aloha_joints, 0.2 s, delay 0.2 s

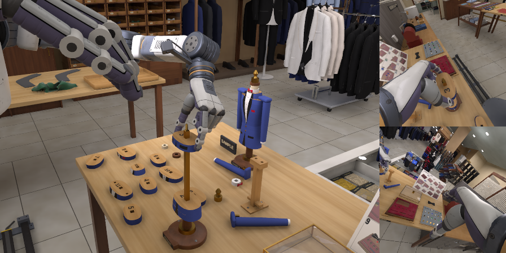R joints 112 99 -79 114 103 -65 -2, 448 -431 1367, 32 11 -94, 89 32 34, 96, tips 15 -12 123, 21 106 124, 4 106 125, -13 107 122, -28 104 102. L joints 72 29 -71 82 104 -65 -8, 554 10 1132, -37 -21 -90, -49 87 0, 53, tips 15 0 125, 15 -91 125, 7 -45 63, -10 -43 56, -22 -41 51. Torso joints 855. Camera 551 -670 1458, 1 92 -40, 100 -1 0
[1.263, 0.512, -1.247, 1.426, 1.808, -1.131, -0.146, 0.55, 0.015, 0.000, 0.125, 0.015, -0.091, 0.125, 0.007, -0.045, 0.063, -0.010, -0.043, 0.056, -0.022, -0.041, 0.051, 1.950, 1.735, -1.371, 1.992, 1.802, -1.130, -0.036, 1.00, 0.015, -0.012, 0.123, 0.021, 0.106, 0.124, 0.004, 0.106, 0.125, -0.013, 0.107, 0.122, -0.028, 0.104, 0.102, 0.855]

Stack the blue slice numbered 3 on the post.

[1.120, 0.478, -1.302, 1.325, 1.776, -1.009, -0.300, 0.40, 0.017, -0.022, 0.125, 0.016, -0.069, 0.125, 0.007, -0.045, 0.062, -0.010, -0.044, 0.055, -0.021, -0.041, 0.052, 1.949, 1.737, -1.374, 1.994, 1.802, -1.126, -0.037, 1.00, 0.015, -0.012, 0.123, 0.021, 0.106, 0.124, 0.004, 0.106, 0.125, -0.013, 0.107, 0.122, -0.028, 0.104, 0.102, 0.856]
